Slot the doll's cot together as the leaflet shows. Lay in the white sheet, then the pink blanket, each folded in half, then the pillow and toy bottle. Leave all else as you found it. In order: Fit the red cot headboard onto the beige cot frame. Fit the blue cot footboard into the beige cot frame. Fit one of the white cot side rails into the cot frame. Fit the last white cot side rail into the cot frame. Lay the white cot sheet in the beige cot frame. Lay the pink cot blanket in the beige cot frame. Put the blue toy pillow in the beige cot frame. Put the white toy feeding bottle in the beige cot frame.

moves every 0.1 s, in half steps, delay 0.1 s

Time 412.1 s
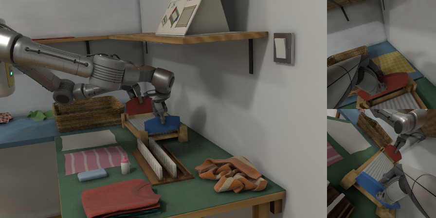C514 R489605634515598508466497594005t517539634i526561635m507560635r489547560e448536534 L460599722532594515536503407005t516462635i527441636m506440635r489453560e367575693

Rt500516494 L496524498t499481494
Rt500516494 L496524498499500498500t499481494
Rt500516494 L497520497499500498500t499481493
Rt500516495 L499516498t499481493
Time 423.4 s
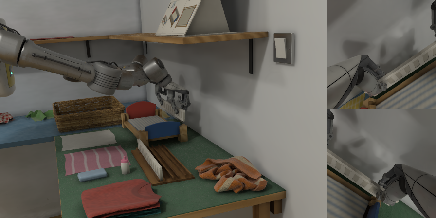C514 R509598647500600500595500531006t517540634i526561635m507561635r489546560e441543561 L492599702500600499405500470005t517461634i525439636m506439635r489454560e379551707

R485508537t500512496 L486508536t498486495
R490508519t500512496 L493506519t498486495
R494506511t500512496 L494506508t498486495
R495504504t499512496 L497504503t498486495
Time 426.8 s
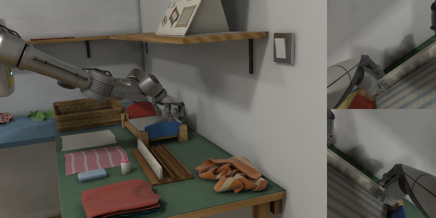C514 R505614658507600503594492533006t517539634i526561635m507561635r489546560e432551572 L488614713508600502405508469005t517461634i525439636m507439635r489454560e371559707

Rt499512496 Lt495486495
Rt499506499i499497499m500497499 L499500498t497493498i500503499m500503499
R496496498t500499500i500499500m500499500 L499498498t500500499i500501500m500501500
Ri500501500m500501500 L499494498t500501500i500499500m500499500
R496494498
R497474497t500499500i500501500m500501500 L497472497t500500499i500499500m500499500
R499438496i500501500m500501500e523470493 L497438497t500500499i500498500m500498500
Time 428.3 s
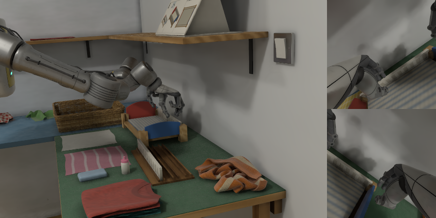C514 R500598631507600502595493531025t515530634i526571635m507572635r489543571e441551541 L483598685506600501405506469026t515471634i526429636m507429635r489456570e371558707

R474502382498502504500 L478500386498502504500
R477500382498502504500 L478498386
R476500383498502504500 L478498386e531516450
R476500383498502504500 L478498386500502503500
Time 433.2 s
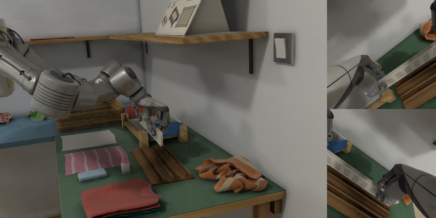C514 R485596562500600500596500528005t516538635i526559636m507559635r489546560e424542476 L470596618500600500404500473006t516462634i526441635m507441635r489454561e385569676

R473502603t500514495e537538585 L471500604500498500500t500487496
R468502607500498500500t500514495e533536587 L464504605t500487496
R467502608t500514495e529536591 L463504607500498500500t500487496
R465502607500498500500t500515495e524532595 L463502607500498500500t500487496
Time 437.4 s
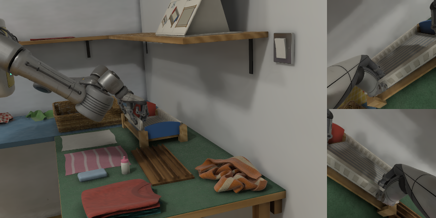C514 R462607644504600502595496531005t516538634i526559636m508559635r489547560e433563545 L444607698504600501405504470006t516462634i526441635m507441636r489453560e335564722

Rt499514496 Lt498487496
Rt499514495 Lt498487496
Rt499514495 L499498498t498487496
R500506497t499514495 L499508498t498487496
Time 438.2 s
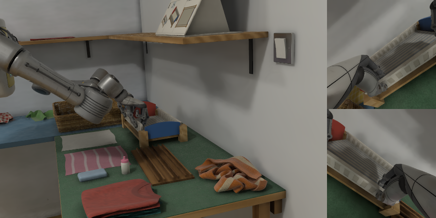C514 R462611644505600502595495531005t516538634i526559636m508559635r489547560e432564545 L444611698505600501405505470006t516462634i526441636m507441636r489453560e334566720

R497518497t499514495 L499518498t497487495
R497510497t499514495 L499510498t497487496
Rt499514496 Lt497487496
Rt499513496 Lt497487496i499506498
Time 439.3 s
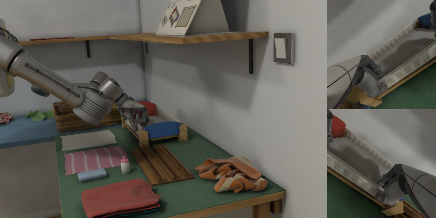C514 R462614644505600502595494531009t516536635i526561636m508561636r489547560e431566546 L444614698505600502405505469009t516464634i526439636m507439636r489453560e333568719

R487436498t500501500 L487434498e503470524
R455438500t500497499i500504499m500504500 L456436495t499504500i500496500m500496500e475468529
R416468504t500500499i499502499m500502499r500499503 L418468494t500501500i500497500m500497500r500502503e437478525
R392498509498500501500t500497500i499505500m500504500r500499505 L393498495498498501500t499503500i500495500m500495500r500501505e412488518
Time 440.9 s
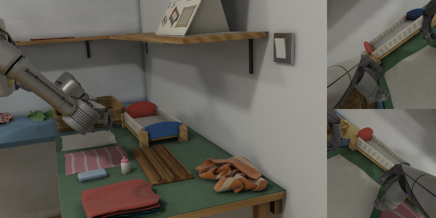C514 R416613648500600499594500533045t513520634i526581635m507581635r489544571e418576556 L399613697500600499406500467045t513480634i526419636m507419636r489457571e293558725

hold
hold
Re500494500 Le503498497
R499500498e499488498 L499500498e502494496
Re496482495 L499500498e501490492
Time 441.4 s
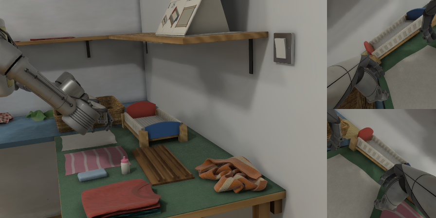C514 R416613648500600499594500533045t514520634i526581635m507581635r489544571e418576556 L399613697500600499406500467045t514480634i526419636m507419636r489457571e293558725

Re493476495 Le498486489
Re492472494 Le498484486
Re492468494 Le498482486
Re492468494 Le500480484
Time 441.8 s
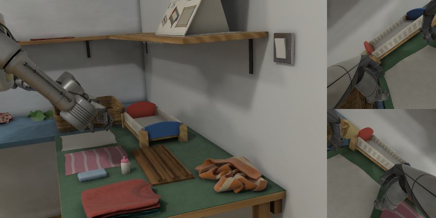C514 R416613648500600499594500533045t514520634i526581635m507581635r489544571e417572555 L399613697500600499406500467045t514480634i526419636m507419636r489457571e293555723

Re490468495 Le500480484
Re490468495 L499498498e500480484
Re492470497 Le500482484
R499496498e492474497 Le501484489
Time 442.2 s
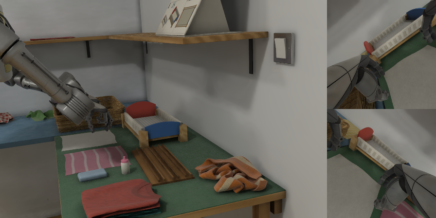C514 R416614648500600499594500533045t514520634i526581635m507581635r489544571e415565554 L399613697500600499406500467045t514480634i526419636m507419636r489457571e292551720

Re495482497 Le501488492
L499496496
hold
L499496498
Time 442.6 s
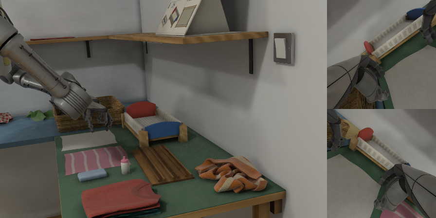C514 R416613648500600499594500533045t514520634i526581635m507581635r489544571e414561553 L399613697500600499406500467045t514480634i526419636m507419636r489457571e292548718

hold
hold
hold
R470498487500504500500 L473498487500504500500
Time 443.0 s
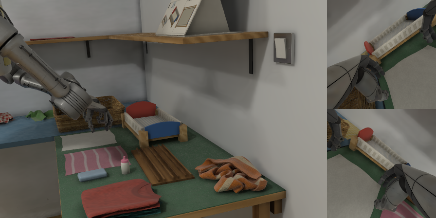C514 R416613648500600499594500533045t514520634i526581635m507581635r489544571e414562553 L399613697500600499406500467045t514480634i526419636m507419636r489457571e292548718

R443500478501506502500e472516495 L449502478501508502500
R435512477503506500500e466520495 L448518479503508500500
R449530481502506499500e468520496 L464540486502506499500
R471554488e472520498 L483560493
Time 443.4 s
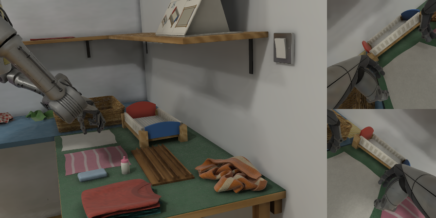C514 R406615644500600501596500530045t514520634i526581635m507581635r489544571e410564552 L391616694500600500404500471045t514480634i526419636m507419636r489457571e286546716

R490564495e479514500 L497562497
R499556498e487508501 L502548499
R500534497 L499528498
R499514498 L497510497500500500500
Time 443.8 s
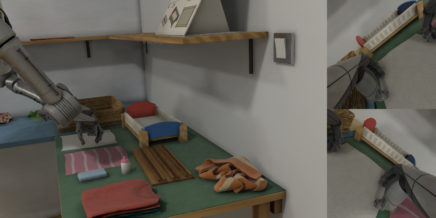C514 R404627644500600500596500528045t514520634i526581635m507581635r489544571e405568552 L390627694500600500404500472045t514480634i526419636m507419636r489457571e285551712

hold
L499498498
R500498497
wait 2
L499498498
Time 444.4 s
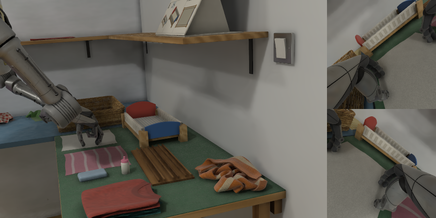C514 R404628644500600500596500528045t514520634i526581635m507581635r489544571e404568552 L390628694500600500404500472045t514480634i526419636m507419636r489457571e285552711

R497500497 L499502498
R499502498 L499504498
R500502497 L497506497
Rt501506500i500497500m500497500 L497508497t501496500i500505500m500504500
R499502498t501507500i500496500m500495500 L497506497t501495500i500506500m500505500
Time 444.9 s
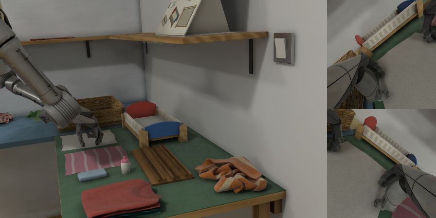C514 R404628644500600500596500528045t514520634i526581635m507581635r489544571e404568552 L390628694500600500404500472044t514480634i526419636m507419635r489457571e284552710

R499504498i500496500
R499506498t501506500i500496500m500495500 Lt501495500i500507500m500506500
Ri500496500m500495500 Lt501495500i500502500m500505500
R499504498t501507499i500496500m500495500 Lt501495500m500506500
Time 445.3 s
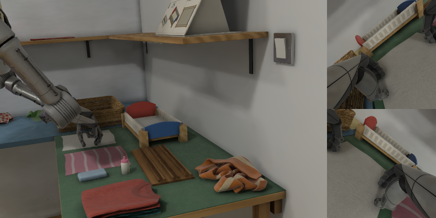C514 R404628644500600500596500528038t514523635i526577635m507577635r489544571e404568552 L390628694501600500404501472038t514477634i526421636m507423636r489457571e284552710

Rt500502499i500496500m500495500 L497506497t501495500i500501499m500506500
R502502499i500496500m500495500 Lt501494499m500506499
Ri500496500m500495500 Lt501494500m500501500
R499504498i500496500m500495500 L497504497t501495499i500502500m500502499
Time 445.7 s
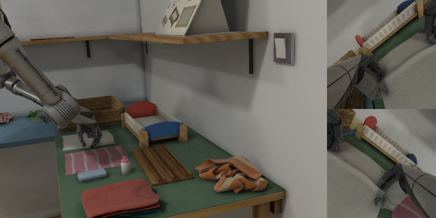C514 R404628644500600500596500528031t514524634i526571635m507571635r489544571e404568552 L390628694500600500404500472032t514474635i526423635m507430636r489457571e285552710

Ri500496500m500495500 Lt501489497i499505499m499505498r500500498
Ri500495500m500495500 L499502498t502482495i499509498m499508497r500500497
Ri500495500m500495500 Lt501484495i499509498m499508497r500500497
Ri500495500m500495500 L496502498t500490497r500500497
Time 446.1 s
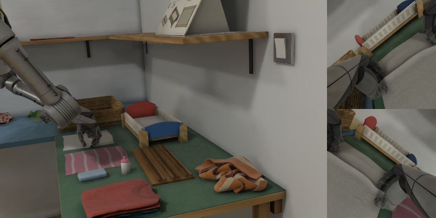C514 R404628644500600500596500528027t514524634i526567635m507567635r489544571e404568552 L390628694500600500404500472022t516467633i525426635m507433634r489457570e285552711

Ri500495500m500495500 Lt499495499i500503499m500503499r500500497
R499498498i500494500m500495500 L499498498t498512505i501497502m501497503r500500504
Ri500494500m500495500 Lt498509505i501499502m501499503
Ri499494500m500495500 Lt499505504
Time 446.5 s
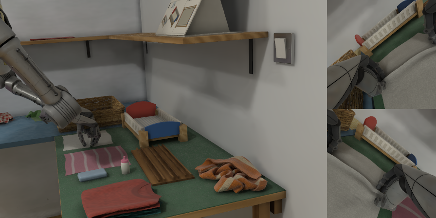C514 R404628644500600500596500528020t514525634i526561636m507561635r489544571e404568552 L390629694500600500404500472005t518457631i525433633m506438633r489457567e284552710

Ri499494499m500495500 Lt500498501i500502501m500503501
Ri500493499m500495500 Lt501496500i500503500m500504500
Ri500495499m500495500 Lt501495500i500504500m500505500
Rt501508499i499497499m500498498r500500499 Lt501495500i500505500m500505500
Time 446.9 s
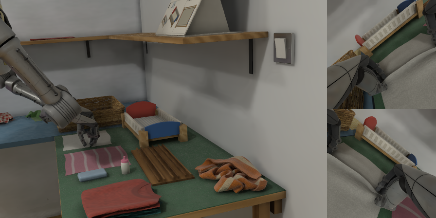C514 R404628644500600500596500528013t514525634i526554636m507554636r489544571e404568552 L390628694500600500404500472008t517461635i525434635m507440635r489457571e285552711

Rt502516497i498495498m499495497r500500497 Lt501494499m500505500
Rt502521495i497492497m499493496r500500497 Lt500499499i500505500m500505500
R500502497t500500501i501501500m500500501r500500501 Li500505500m500506500
R499504498t500502500i500501500 Li500505500
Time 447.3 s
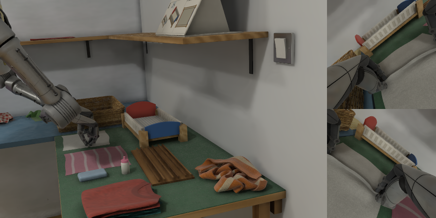C514 R404628644500600500596500528000t516535633i525550634m506551634r489544569e404568552 L390628694500600500404500472001t517459635i526439635m507445636r489457571e285552711

R497506497t500509498i499497499m500497498r500500499 L497504497i500505500m500501500
Rt501516496i498494498m499494497r500500497 L497506497i500505499
Rt501516495i498493497r500500497 Li500506499
Rt501516495m499492496r500500497 Lt501492498i499503499m499504498r500500499
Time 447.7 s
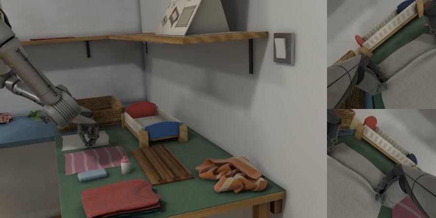C514 R404629644500600500596500528000t516535633i525550634m506551634r489544569e404568552 L390628694500600500404500472000t517461635i526445636m507447636r489457571e285552711

Rt501516495r500500497 Lt502486496i498505498m499507497r500500497
Rt501516495i497493497r500500497 Lt502479493i497508496m499510495
Rt501516495r500501497 Lt502479493r500500497
Rt501516495r500501497 Lt502479493r500500497
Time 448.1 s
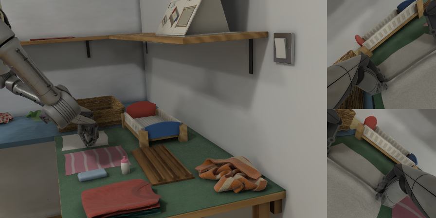C514 R404629644500600500596500528000t516536633i526550634m505550634r489544565e404568552 L390628694500600500404500472000t517461635i525447635m507448635r489457569e285552711

Rt501516496r500501497 Lt502479493r500500497
Rt501516496r500501498 Lt502479493r500500497
R500496497t501516495 L497498497t502479493r500499497
R502486499t501516495r500502499 L497488497t502479493r500499497
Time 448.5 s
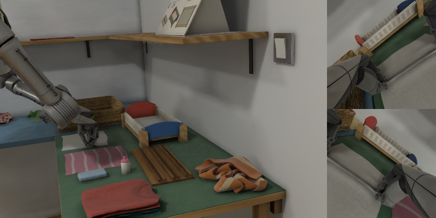C514 R404629644500600500596500528000t516536634i525550634m505550634r489545562e404568552 L390628694500600500404500472000t517461635i525448635m509448636r489457566e285552711

R502478499t501516495 L499478498t502479493r500499497
R499474498t501515495 L499472498t502479493i498506497r500499498
R497474497t501515495 L497472497t502478493r500499498
R497474497t501515495 L497474497t502478493r500498499
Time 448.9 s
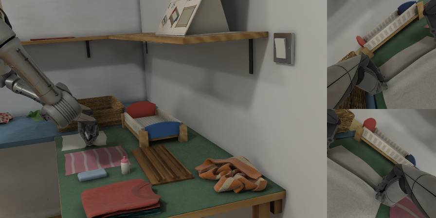C514 R405626644500600500596500528000t516537634i525550634m505549634r489547560e405568551 L390626694500600500404500472000t517461635i525448635m509448636r489455562e284551712

R500474497t501515495 L500474497t502478492
R499474498t501515495 L502474499t503478492i498507497
R500482497t501515495e510494505 L499482498t503478492
Rt501515495 L499492498t503478492
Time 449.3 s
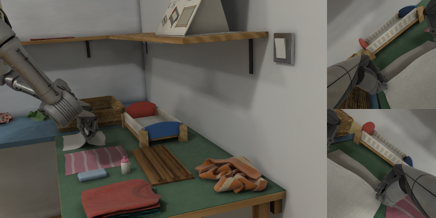C514 R404620644500600500596500528000t516537634i525550634m505549634r489547560e405567551 L390620694500600500404500472000t517461635i525449635m509448636r489453561e284549714

Rt501515495 Lt503478493
Rt501515495 Lt503478493
Rt501515495 Lt503478493
Rt501515495 Lt503478492
Rt501515495 Lt503478492
R497500500t501515495 Lt503478492
Rt501515495 Lt503478492
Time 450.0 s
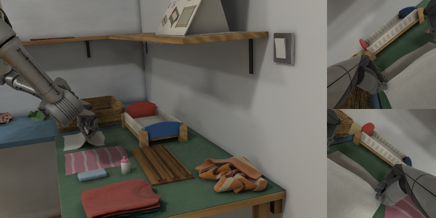C514 R404619644500600500596500528000t516537634i525550634m505549634r489547560e406567552 L390619694500600500404500472000t517461635i526449635m509447636r489453561e284548714

Rt501515495 Lt503478492
Rt501515495 Lt503478492
Rt501515495 Lt503478492
R500492497t501515495 L499490498t503478492
R502474499t501515495 L500474497t503478492
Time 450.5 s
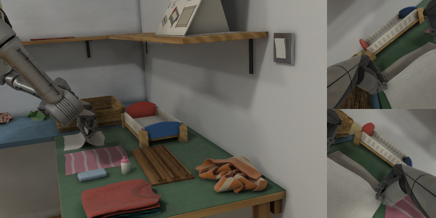C514 R404619644500600500596500528000t516537634i525550634m505549634r489547560e406567552 L390619694500600500404500472000t517461635i526449635m509447636r489453561e284548714

R510452499502500496500t501515495 L510452499502500496500t503478492
R528432502504500486500t501515495e526478509 L530434504505500488500t503478492e509484516
R546420505506500479500t501515495e536470511 L545420506506500479500t503478492
R558416508506500476500t501515495e542466511 L555416505506500476500t503478492
